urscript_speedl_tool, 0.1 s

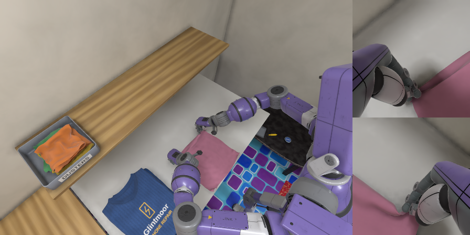R 153 1021 580, 0 100 -5, -82 3 57, 0, tips 13 53 119, 22 50 124, 4 59 128, -13 49 121. L 5 1023 389, 5 100 0, 71 -4 -70, 0, tips 13 -54 119, 21 -45 124, 3 -48 125, -13 -47 122. Base. Camera 1826, 0 83 56, 100 0 0

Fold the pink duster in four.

speedl(in_tool([0.000, 0.004, -0.026, 0.00, 0.00, 0.00]), a=5) # right
rq_move(255) # right
set_thumb([0.000, 0.000, 0.000]) # right
set_index([0.000, 0.000, 0.000]) # right
set_middle([0.000, 0.000, 0.000]) # right
set_ring([0.000, 0.000, 0.000]) # right
speedl(in_tool([0.001, -0.004, -0.026, 0.00, 0.00, 0.00]), a=5) # left
rq_move(255) # left
set_thumb([0.000, 0.000, 0.000]) # left
set_index([0.000, 0.000, 0.000]) # left
set_middle([0.000, 0.000, 0.000]) # left
set_ring([0.000, 0.000, 0.000]) # left
set_base([0.000, 0.000, 0.00])
